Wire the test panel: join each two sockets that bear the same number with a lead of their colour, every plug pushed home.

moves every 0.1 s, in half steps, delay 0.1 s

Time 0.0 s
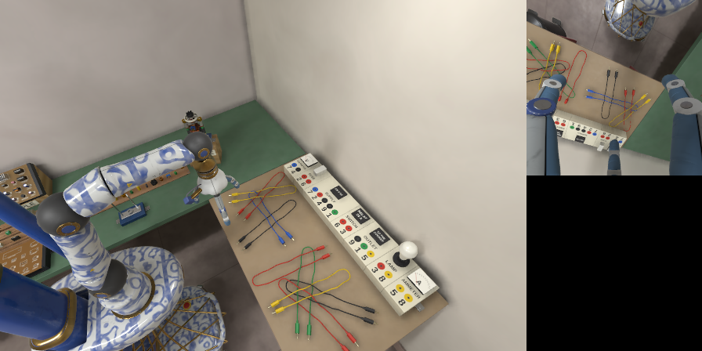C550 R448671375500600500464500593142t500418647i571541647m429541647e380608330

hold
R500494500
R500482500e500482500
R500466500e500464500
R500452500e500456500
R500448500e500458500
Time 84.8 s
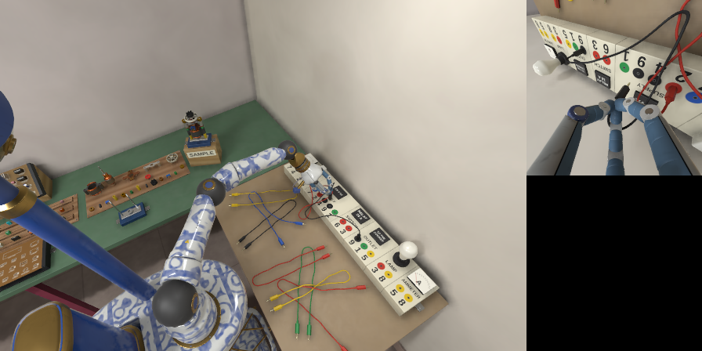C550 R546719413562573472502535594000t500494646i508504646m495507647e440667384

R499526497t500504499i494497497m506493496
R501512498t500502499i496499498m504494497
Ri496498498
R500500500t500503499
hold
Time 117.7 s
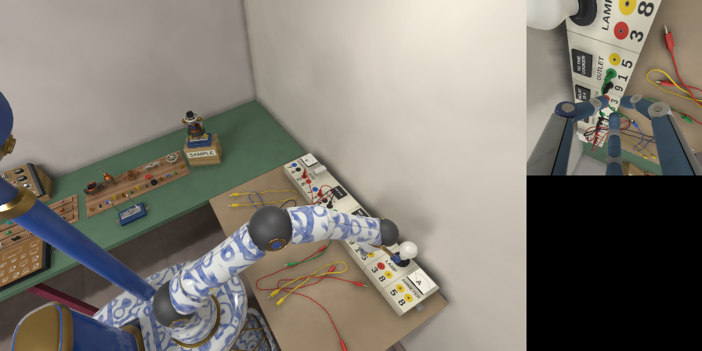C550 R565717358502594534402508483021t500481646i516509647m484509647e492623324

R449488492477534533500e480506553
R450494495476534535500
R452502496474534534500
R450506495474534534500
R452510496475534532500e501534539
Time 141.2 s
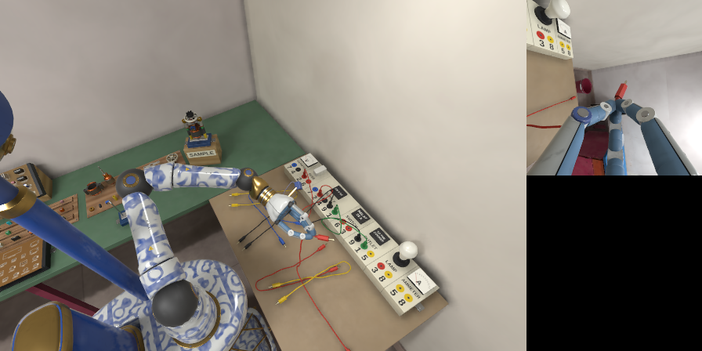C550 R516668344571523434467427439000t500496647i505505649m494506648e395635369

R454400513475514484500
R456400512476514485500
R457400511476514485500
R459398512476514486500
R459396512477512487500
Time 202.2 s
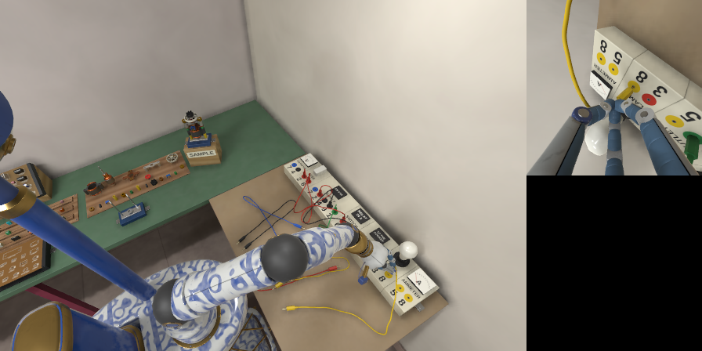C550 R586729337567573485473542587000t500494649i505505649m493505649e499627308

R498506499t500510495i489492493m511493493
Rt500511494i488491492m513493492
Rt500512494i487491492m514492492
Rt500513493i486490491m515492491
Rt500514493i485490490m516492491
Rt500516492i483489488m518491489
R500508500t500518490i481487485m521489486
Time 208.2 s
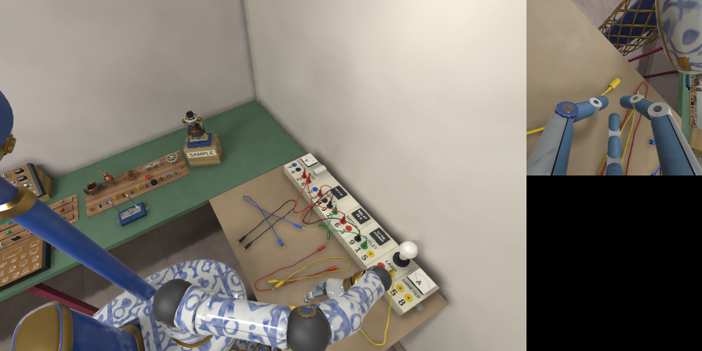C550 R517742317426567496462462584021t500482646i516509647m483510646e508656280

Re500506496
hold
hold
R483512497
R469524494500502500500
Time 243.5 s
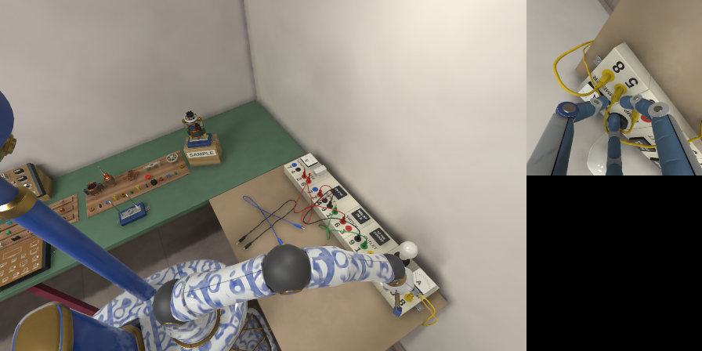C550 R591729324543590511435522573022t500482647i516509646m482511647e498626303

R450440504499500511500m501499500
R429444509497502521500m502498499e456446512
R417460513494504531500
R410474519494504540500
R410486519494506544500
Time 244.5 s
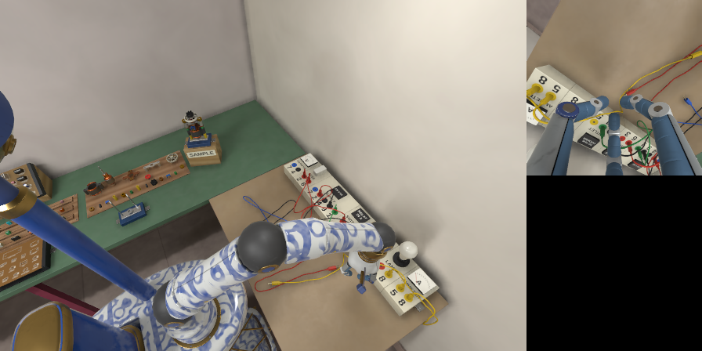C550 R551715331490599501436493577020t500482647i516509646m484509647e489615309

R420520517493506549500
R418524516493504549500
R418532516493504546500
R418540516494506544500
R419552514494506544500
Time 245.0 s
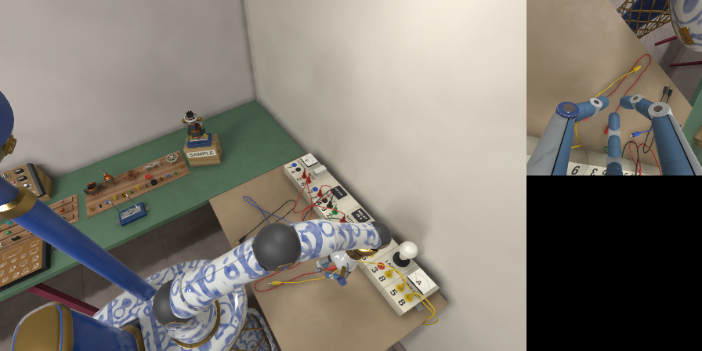C550 R528721335448585496449472581020t500482647i516509646m484509647e496624313

R425560511495504538500
R438562509495504525500
R450560504498502512500
R468548500
R482534499
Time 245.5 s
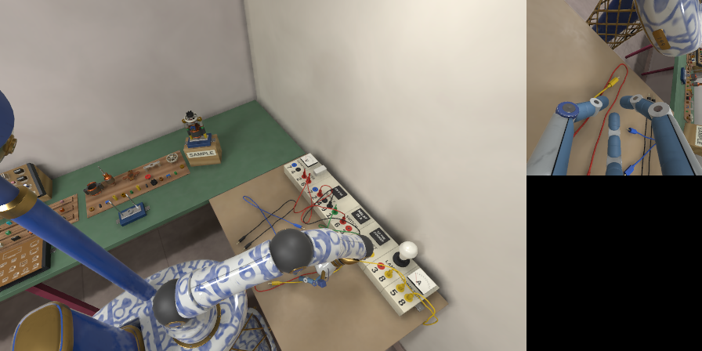C550 R508736338426567495461463585020t500482647i516509646m484509647e503637316

R491520500500500500500
R496510500
hold
hold
hold
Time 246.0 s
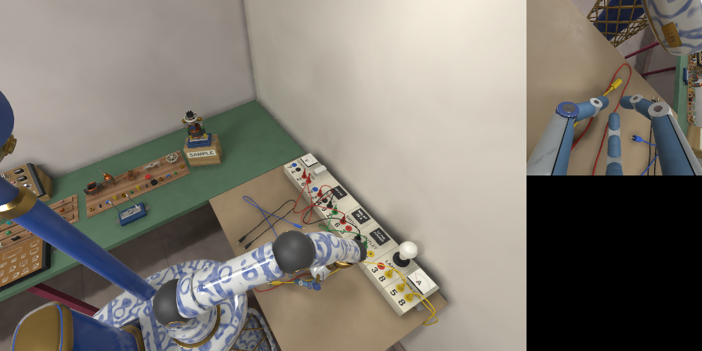C550 R506742338426567495462463584020t500482647i516509646m484509647e504639317

R483510497500502500500
R466522495500504500500
R462532495501504498500
R465538497501504498500
R473536499500504500500
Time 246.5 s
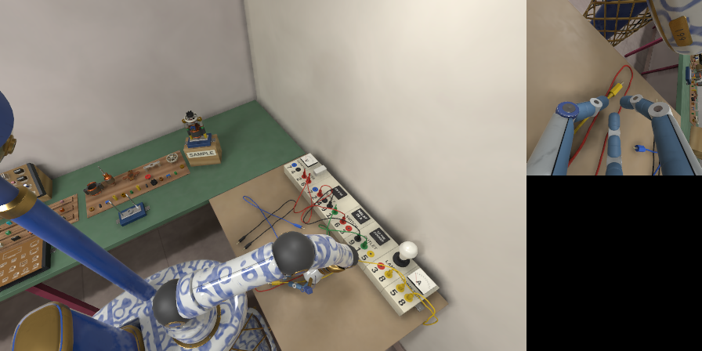C550 R499747337426567498463463585020t500482647i516509646m484509647e504639316

R484530500
R494522499
R498516499t500503500i498499500m502499500
R498508499t500505500i496498500m504498500
R499506502i496498500m504497500
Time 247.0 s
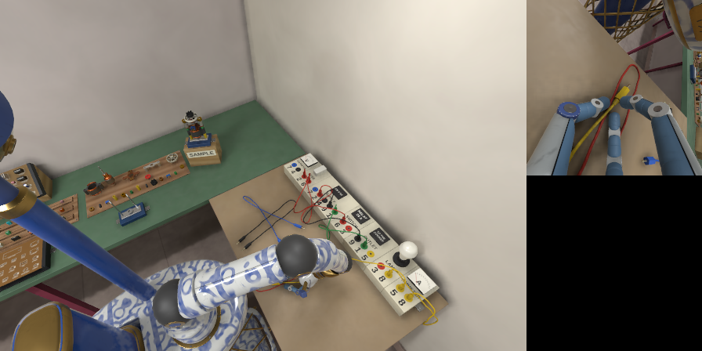C550 R496754337426567498465463586017t500485646i515509646m485509646e505643316

R499506502t500503501i496497500m504497500
Rt500503501i496497500m504497500
R500504500t500503501i496497500m503497500
Rt500503501i496498500m504497500
Rt500503501i496498500m504496500
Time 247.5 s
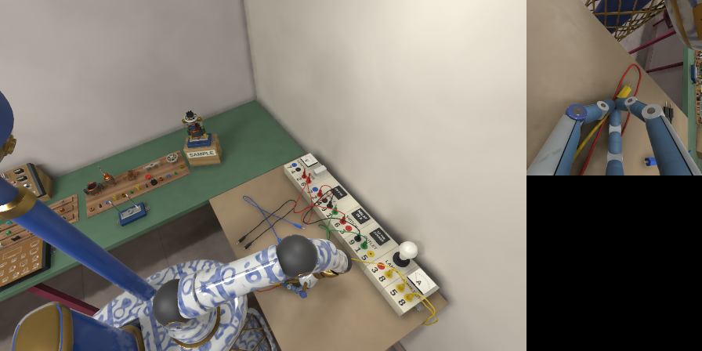C550 R496754336426567498465463586003t500493646i509505647m491507647e505643316

Rt500504501i495497500m504495500
Rt500505500i495497499m505495499
Rt500501499i494496499m501497498
Rt500502499m503496498
R495498502t500507497i492495495m508493495e495492509
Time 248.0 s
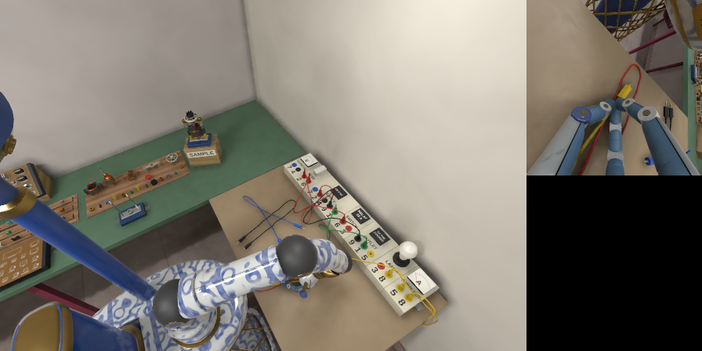C550 R496754336426567498465463586000t500494648i507505649m492507648e505643316

R495488502t500510495i489493492m512490493e493486508
R493472501t500509495i490494493m511491493
R489460499t500507497i493495496m508493496
R489458499t500506497i494495496
R491462500
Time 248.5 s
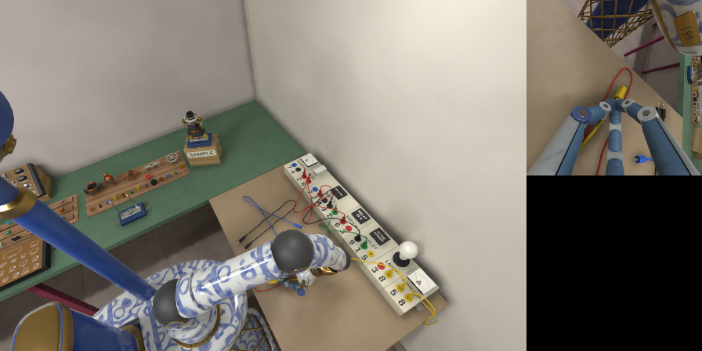C550 R494748337426567499465463586000t500494648i506504648m493506648e503638316

R493472501
R497486501
R500494500
hold
hold
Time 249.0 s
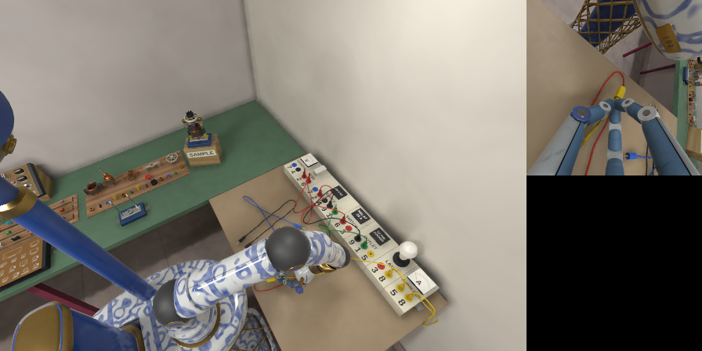C550 R493743337426567499465463586000t500494648i506504648m493506649e501633316

hold
hold
R502474501498500495500
R506448501498502487500
R519432503496506477500
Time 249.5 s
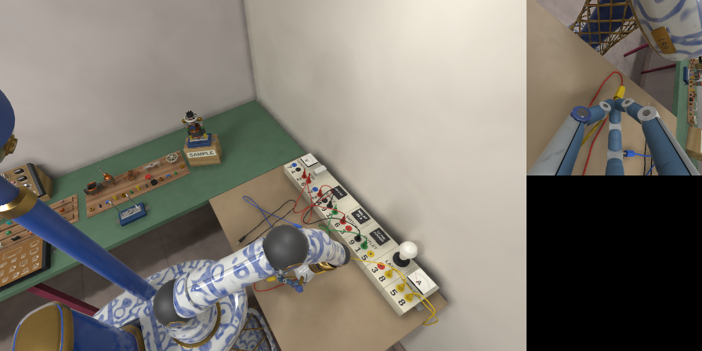C550 R493739337428569498464465586000t500494648i506504648m493506649e499630316

R533424507494508469500
R547426510492508461500
R557432513489510457500
R565442515489510455500t500507497i493495496m508494495
R567452515491510454500t500508496i492495495m509493494
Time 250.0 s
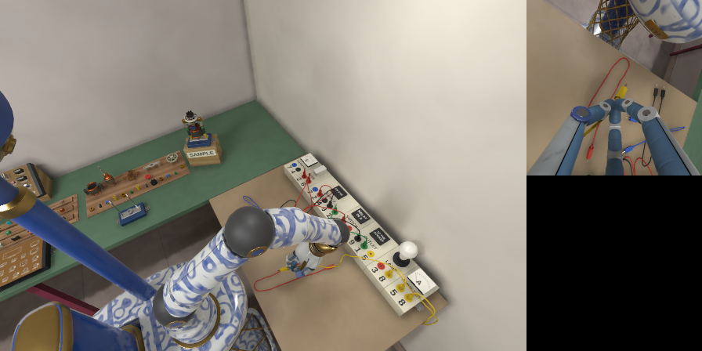C550 R506720339456590497462484591000t500494648i506504648m493506649e483609315

R569460515490512451500t500507497i493495496m508494495
R569466515490512451500t500508496i492495495m509493494
R571472516490510451500t500509496i491494495m510493494
R574476516489510450500i490494494m511492493
R575480517489512450500t500510495i489493493
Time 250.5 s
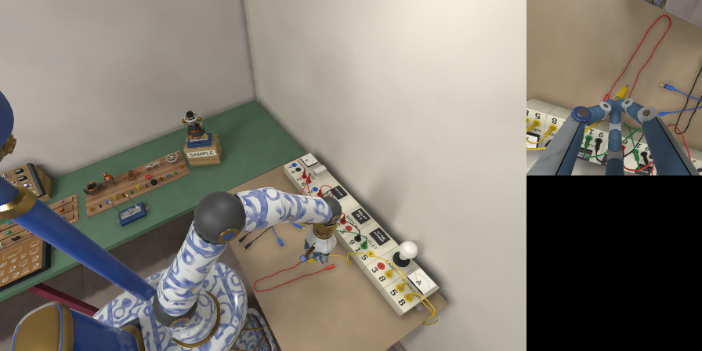C550 R527711343499600491470508595000t500494648i506504648m493506649e470601318

R574484518490512451500m512491492
R579490519490510451500
R585496520490510451500
R589502524489510453500
R594508529490510456500e504548587
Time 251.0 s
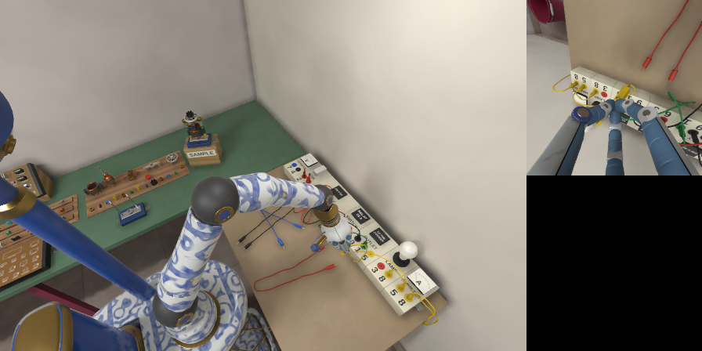C550 R551707348541589481488526596000t500495648i506505648m493506648e466602329

R594518532493506467500
R592528535495504476500
R574546527
R548558520
R526552510
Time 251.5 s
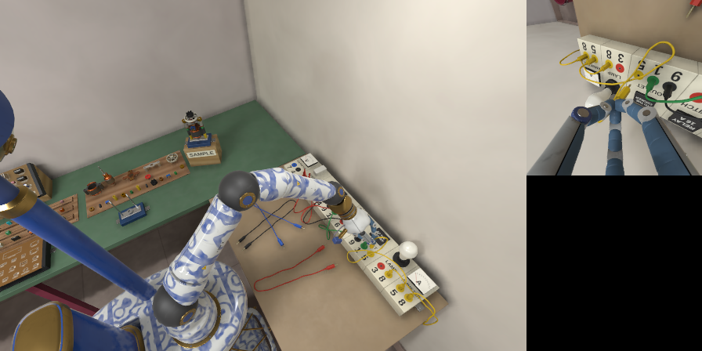C550 R574714357557578474499532595000t500495648i506505648m493506648e474618346

R511542504
R503526499t500509495i491493494m510492493
R500512500t500507497i493495496m508493495
R498504499t500506497i494495496m507494496
hold
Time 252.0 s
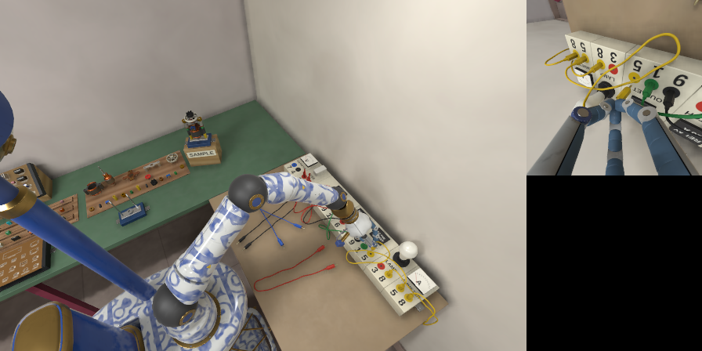C550 R576722358558578475499532595000t500495648i506505648m493506648e478626350

hold
hold
R497510498496500503500
R493518496491500504500
R496516495
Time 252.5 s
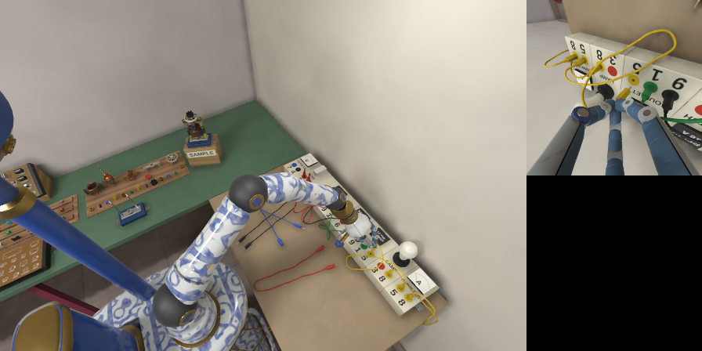C550 R576724357557578473499534594000t500494648i506505648m493506649e478626350

R499510497496500503500
hold
hold
hold
hold
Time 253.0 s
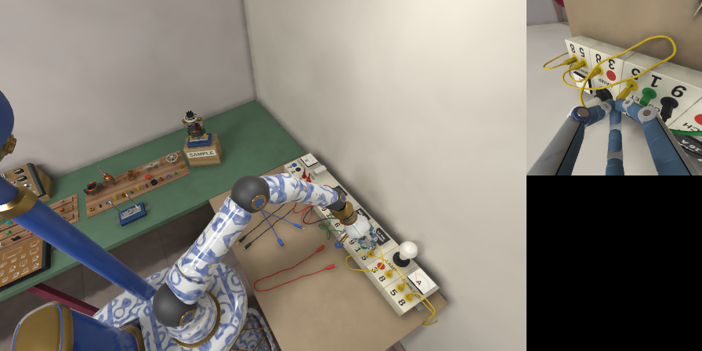C550 R575725357556578471498536593000t500494648i506505648m493506649e479628351

hold
R500502500
R500504500
R502504501
R503504502
R504506500
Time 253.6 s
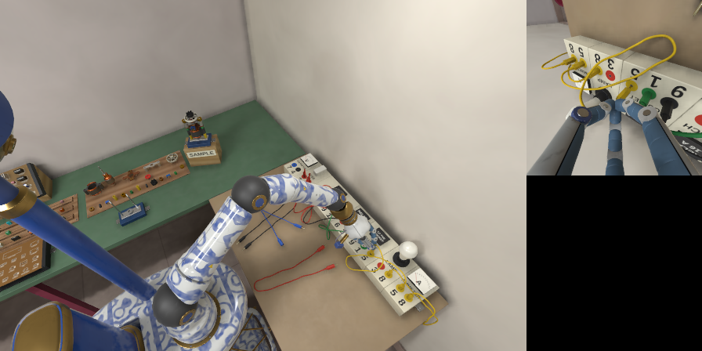C550 R576726357556578471498536593000t500494648i506505648m493506649e480629351

R504506500
R502510501
R498512499
hold
R498504499i493495496m508494495
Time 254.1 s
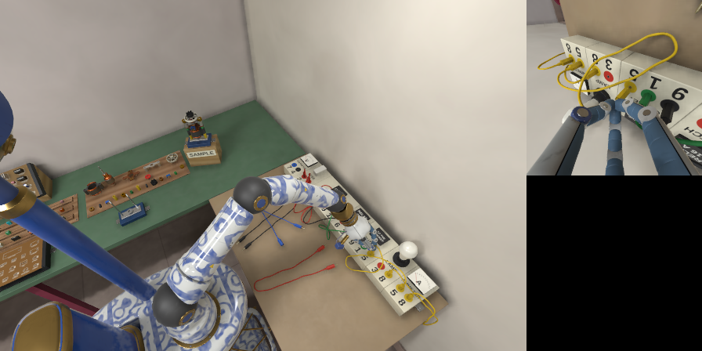C550 R576728357556578471498536593000t500494648i506504648m493506648e480631352

Rt500508496i492495495m509493494
Ri491494495m510493494
R500504500t500509496i490494494m510492494
Rt500509495i490493493m511492493
Rt500511494i487492492m514490491
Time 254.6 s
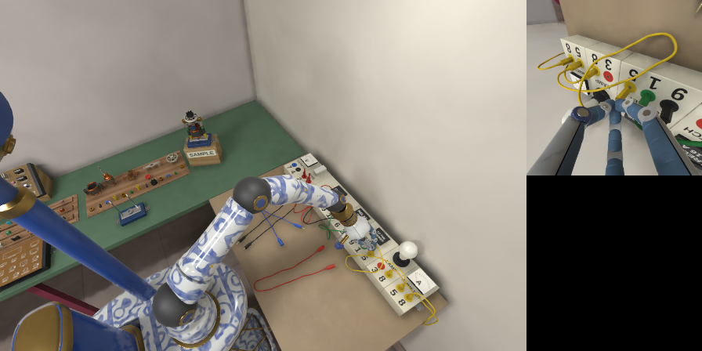C550 R576728357556578471498536593000t500494648i506505648m493506648e480631352

R500508500t500515491i483489488m519487487
R501512498t500516491i482488487m519487486
R499512497501500503500
R501512498503500506500m519487486
R500512500510502515500
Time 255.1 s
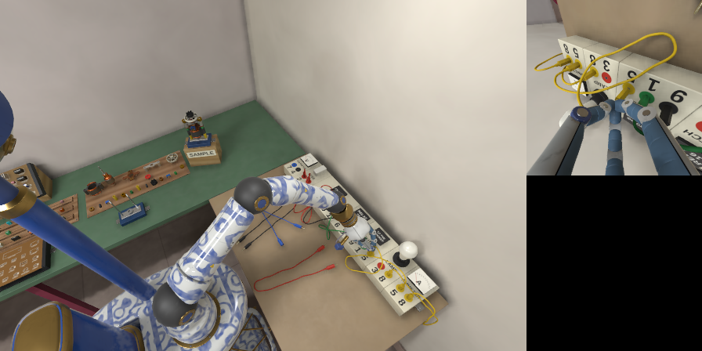C550 R576730357555578471498536593000t500495647i505504647m493506648e481631352

R502512501516502520500
R503512499518502521500
R500514500516500520500
R500520500511500513500i483489488m518489488
R501526498i482489487m519489487
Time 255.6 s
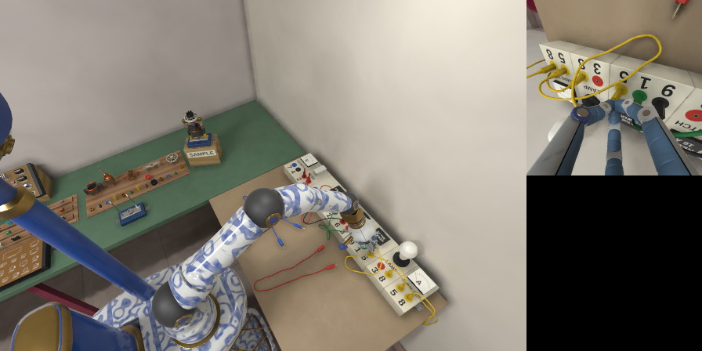C550 R576731358542589482495523597000t500495647i505504647m494504647e488630341

R503530499
R504528497
R504530497
R504532497500500504500
hold
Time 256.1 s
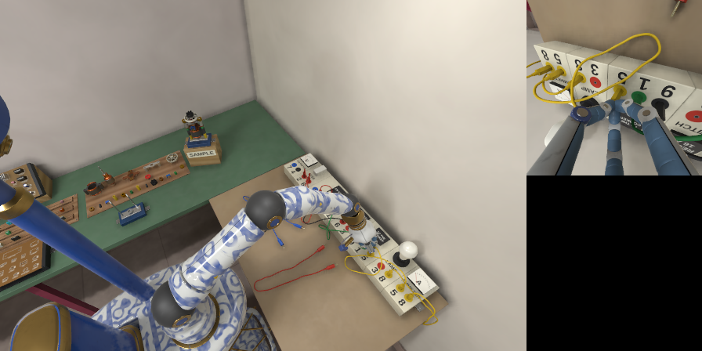C550 R576732358542589482495522597000t500495647i505504647m494504647e489631340

hold
hold
R504514500
R504502500m518488488
R503500499t500508495i489492492m512492492
R503500499t500496498i501499497m500499497
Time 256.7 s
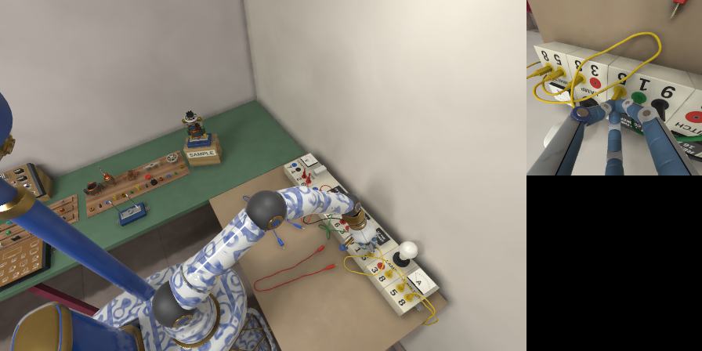C550 R576732358541589482495522597000t500495647i505505647m494504647e490631340

R500494500t500487500i509504499m491504499
R497486501t500487500i509505500m489506500
R496486500t500488501m491505501
R497496501t500496501m496502501
Rt500500501i502501500
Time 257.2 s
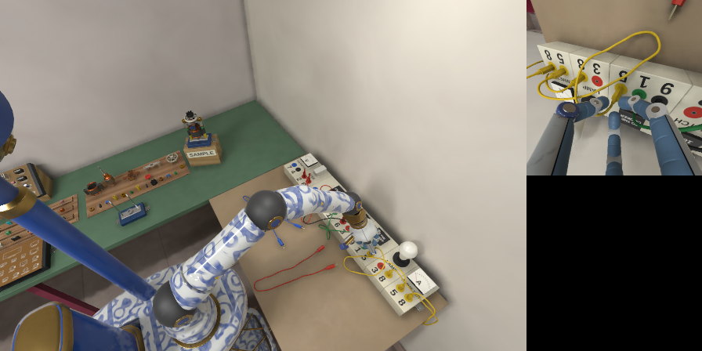C550 R576730358540590482494522597019t500481646i514508647m485509646e489629339

Rt500502500
R498496499
R488474498
R472450493
R451440482
